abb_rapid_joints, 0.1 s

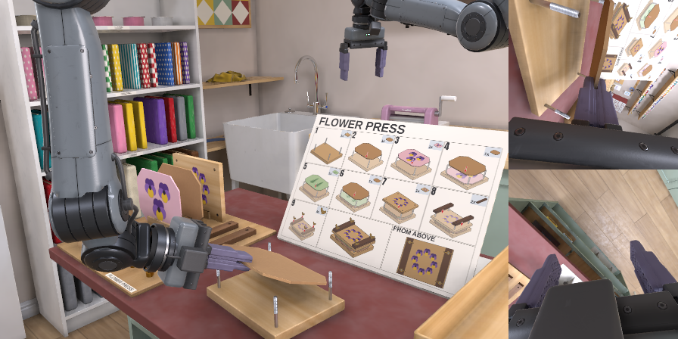R joints 43 -6 -12 68 0 -102 14, 662 -126 1200, 16 -3 -99, -2 -100 3, 94. L joints 25 66 -120 74 40 57 -46, 150 349 958, 15 -92 -36, 14 -35 93, 3. Torso joints 770. Base. Camera -509 491 1286, 94 -24 -26, -26 -96 -4
T_ROB_R: MoveAbsJ [42.7,-6.0,-12.3,67.9,0.3,-102.2,14.1], vmax, fine, tool0;
T_ROB_R: g_MoveTo 94.0;
T_ROB_L: MoveAbsJ [24.5,66.5,-120.4,73.9,40.1,56.6,-45.8], vmax, fine, tool0;
T_ROB_L: g_MoveTo 2.7;
Set_torso [770.3];
Set_base [0.0,0.0,0.0];

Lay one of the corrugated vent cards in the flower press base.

T_ROB_L: MoveAbsJ [21.8,63.8,-117.9,70.3,41.0,56.8,-44.5], vmax, fine, tool0;
T_ROB_L: g_MoveTo 0.0;
Set_base [-0.1,-0.1,0.0];
